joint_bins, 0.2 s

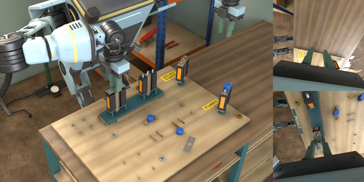R joints 141 50 -98 129 107 -88 -14, 380 -193 990, 0 1 -100, 100 3 0, 23. L joints 154 60 -106 114 112 -97 -36, 436 299 1058, 0 0 -100, 100 1 0, 32. Torso joints 381. Base. Camera 1187 -723 1762, -61 47 -64, 61 79 0

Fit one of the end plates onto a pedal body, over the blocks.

129 128 123 129 127 132 128 0 127 128 128 128 128 129 128 74 129 128 128 128
